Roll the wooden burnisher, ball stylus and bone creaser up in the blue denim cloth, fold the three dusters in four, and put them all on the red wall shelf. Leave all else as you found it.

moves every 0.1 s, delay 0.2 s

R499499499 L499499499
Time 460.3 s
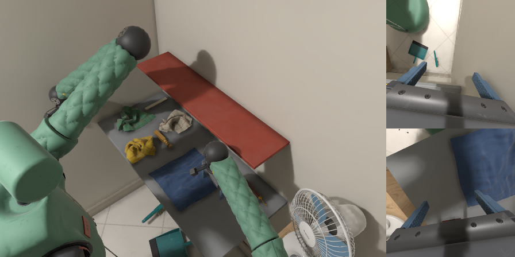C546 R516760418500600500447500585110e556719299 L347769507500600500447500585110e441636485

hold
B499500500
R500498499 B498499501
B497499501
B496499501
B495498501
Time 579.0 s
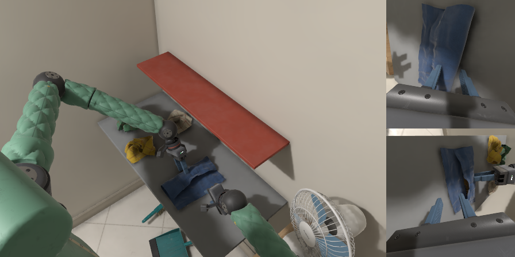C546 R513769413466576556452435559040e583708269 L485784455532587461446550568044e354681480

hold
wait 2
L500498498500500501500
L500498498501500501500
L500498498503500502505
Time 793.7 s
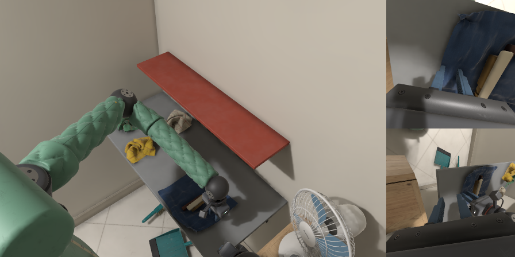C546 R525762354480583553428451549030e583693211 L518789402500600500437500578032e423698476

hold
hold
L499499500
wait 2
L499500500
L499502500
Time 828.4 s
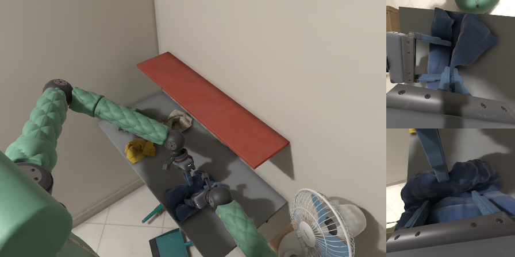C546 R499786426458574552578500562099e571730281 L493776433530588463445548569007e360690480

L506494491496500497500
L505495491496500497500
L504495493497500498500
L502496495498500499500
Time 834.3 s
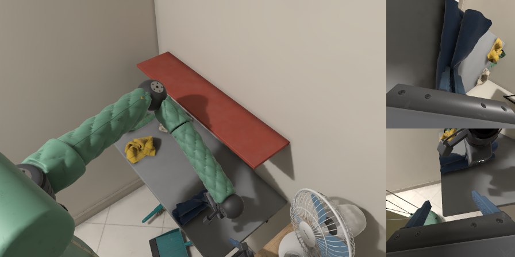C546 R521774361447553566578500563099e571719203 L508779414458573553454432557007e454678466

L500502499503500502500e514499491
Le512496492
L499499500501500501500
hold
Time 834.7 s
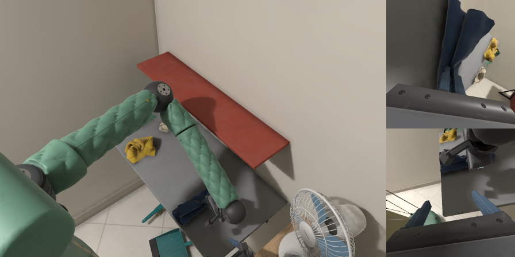C546 R521774361447553566578500563099e571719203 L509781414455568557457427553006e461677462

hold
hold
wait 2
R498499501
R498499502 L498498501
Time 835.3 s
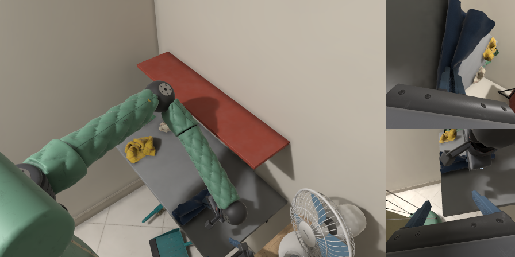C546 R521774361447553566578500563099e571719203 L509781414454568558457426552006e462676461

hold
L498499501
L498499500499500500490
hold
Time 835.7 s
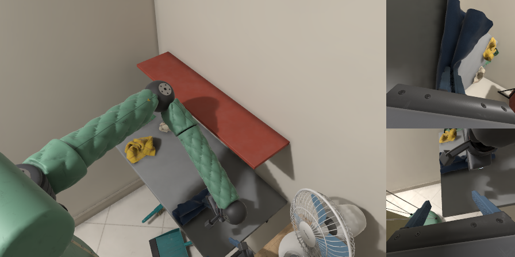C546 R520774361447553566578500562099e571719204 L508781414454568558457426552006e462676461

hold
hold
hold
hold
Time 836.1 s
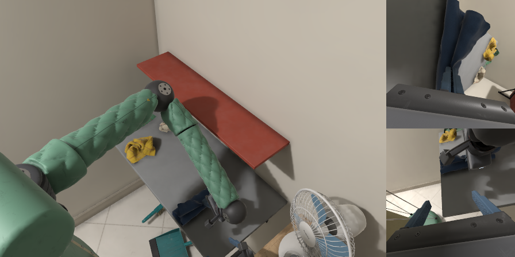C546 R520774361447553566578500563099e571719204 L508781414454568557457427553003e461676462

hold
hold
hold
hold
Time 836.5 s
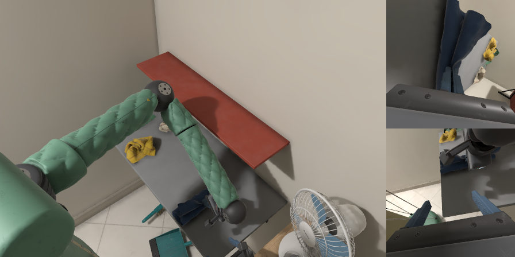C546 R520774361447553566578500563099e571719204 L508781414454568557457427553003e461676462

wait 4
L499499500500500499510
L499499500500500499508
hold
hold
L499499500500500500510
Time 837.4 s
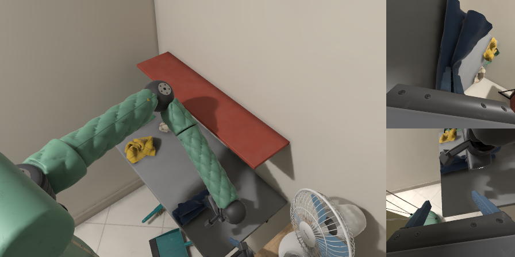C546 R520774361447553566578500563099e571719204 L508781414454568557457427553003e461676462

hold
hold
hold
hold
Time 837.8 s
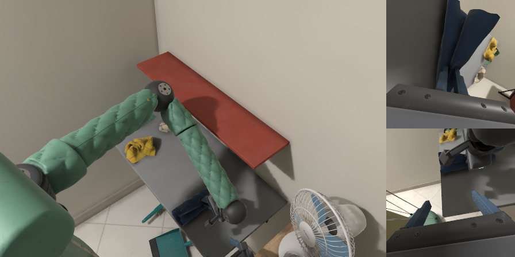C546 R520774361447553566578500563099e571719204 L508781414454568557457427553021e461676462

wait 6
L499497499
L500496498500500500503
L501496498
L501496497
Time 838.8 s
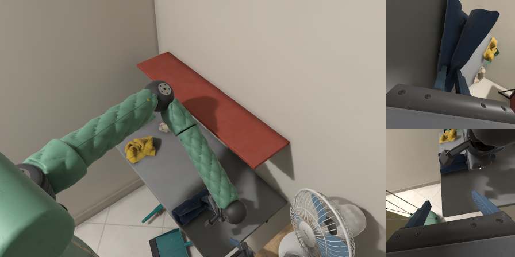C546 R520774361447553566578500563099e571719204 L508780414454568557457427553021e461676462

L501495497e507499495
L501494497
L502493496
L502493495500500500503
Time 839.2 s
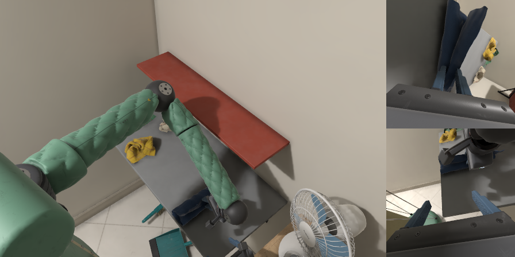C546 R520774361447553566578500563099e571719203 L509779413454568557457427553024e463675461

L503492495e510495493
L503492495500500500505e512489492
L503493496
L501494496
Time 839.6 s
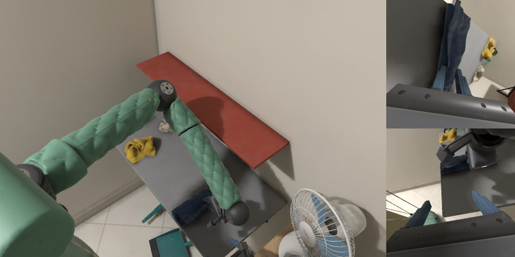C546 R520774361447553566578500562099e571719204 L511777411454568557457427553027e465673460

L501495497
hold
L499498500
hold
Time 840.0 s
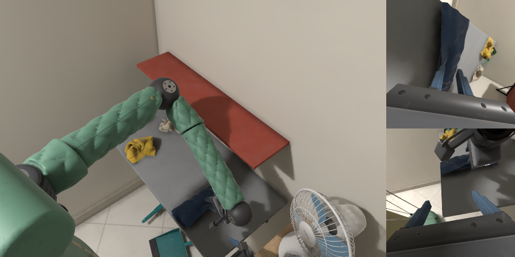C546 R520774361447553566578500563099e571719204 L512774409454568557457427553029e467670458

hold
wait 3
L499498500499501500500
R497498501498501500503 L499497500497502501519
R495497503496502500500 L499494501494505502500
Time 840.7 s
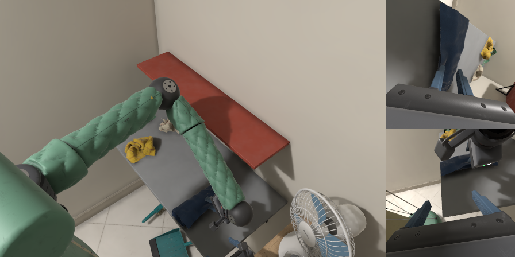C546 R520774361447553566578500563099e571719204 L512774409454568557457427553029e467670458

R495495504494503500504e508493513 L499492501491508502539
R495494505492504500500 L499490501489511503500
R494494505491505500500 L499490501488512504540
R493495505491506500500 L499492502488513503540
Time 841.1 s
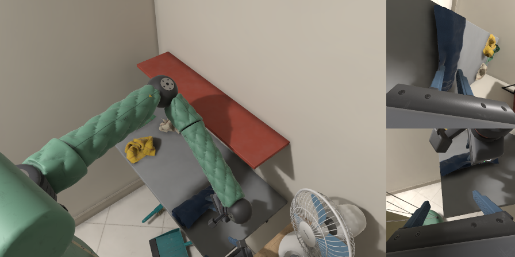C546 R519773362448556565580504560103e573718206 L512772409456571555463430561029e464669460

R493494505490506500500 L499494504488514503525
R493494505490505500500 L499496504489515502500e490494508
R493494505490505500504 L499497504490515502506
R494494505491505500500 L498497503490515502500
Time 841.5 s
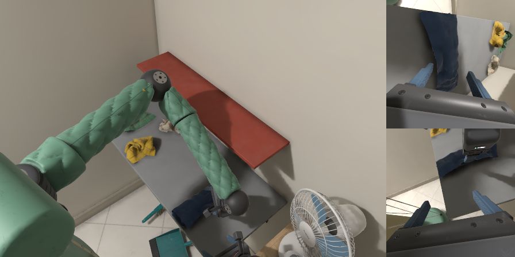C546 R517772364453564561584511553103e576715211 L513769410463579549479441578081e458665464

R493494505491505500505 L497497503490515502506
R493494505491505500500 L498496504489515502500
R493495505491506500500 L498497503489515502506
R493496506491506500500 L498497503490515502500
